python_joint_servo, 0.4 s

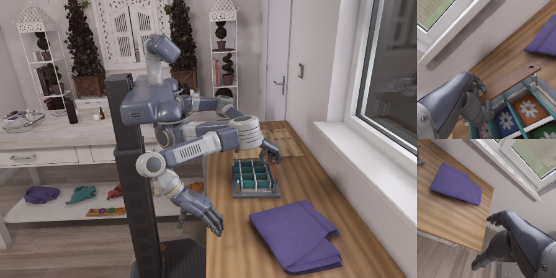R joints 45 101 89 111 -75 -115 -135, 140 -526 202, 0 0 -100, 96 -27 0, 96, tips 15 -12 123, 21 106 124, 4 106 125, -13 107 122, -28 104 102. L joints 14 77 -93 90 41 -72 73, 523 -39 93, 2 -2 -100, -98 19 -3, 9, tips 18 -30 107, 18 -62 108, 6 -44 65, -10 -43 58, -22 -41 53. Torso joints 533. Base. Camera 113 -1178 755, 10 91 -40, 99 -13 -5
right.servo_j([0.779, 1.757, 1.556, 1.936, -1.309, -2.005, -2.354])
right.gripper.move(0.096)
right.move_thumb(0.015, -0.012, 0.123)
right.move_index(0.021, 0.106, 0.124)
right.move_middle(0.004, 0.106, 0.125)
right.move_ring(-0.013, 0.107, 0.122)
right.move_little(-0.028, 0.104, 0.102)
left.servo_j([0.243, 1.351, -1.626, 1.577, 0.714, -1.259, 1.282])
left.gripper.move(0.009)
left.move_thumb(0.018, -0.030, 0.107)
left.move_index(0.018, -0.062, 0.108)
left.move_middle(0.006, -0.044, 0.065)
left.move_ring(-0.010, -0.043, 0.058)
left.move_little(-0.022, -0.041, 0.053)
torso.move(0.533)
base.move(0.000, 0.000, 0.000)

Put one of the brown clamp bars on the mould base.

left.servo_j([0.243, 1.337, -1.635, 1.569, 0.699, -1.248, 1.284])
left.gripper.move(0.000)
left.move_thumb(0.018, -0.033, 0.105)
left.move_index(0.019, -0.057, 0.106)
left.move_middle(0.006, -0.044, 0.064)
left.move_little(-0.021, -0.041, 0.053)
